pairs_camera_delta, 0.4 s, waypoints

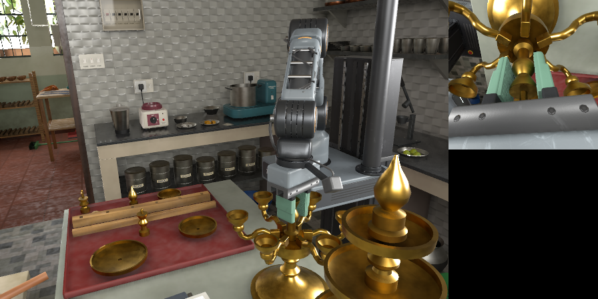R 137 123 697, 3 95 31, -77 22 -60, 29. Base. Camera 528, -3 -95 -31

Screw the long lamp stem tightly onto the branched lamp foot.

position x=+0 y=-2 z=+3 rotation rx=+1.3 ry=+53.1 rz=+16.7 grip=-29 | base forward=+0 left=+0 turn_left=+0.0
